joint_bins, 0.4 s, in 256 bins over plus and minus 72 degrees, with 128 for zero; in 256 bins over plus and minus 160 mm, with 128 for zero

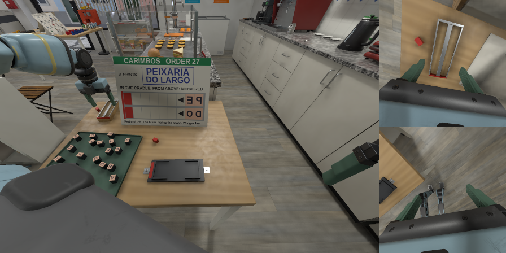R joints 138 52 -80 123 -68 104 -106, 400 -219 215, 0 0 -100, 0 -100 0, 110. L joints -19 124 14 59 132 -69 10, 516 640 70, 0 0 -100, 49 -87 0, 85. Torso joints 337. Base. Camera 211 33 440, 64 29 -71, 41 -91 0

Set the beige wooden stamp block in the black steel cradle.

128 128 128 128 128 128 128 255 127 128 128 128 128 129 128 197 128 128 128 128
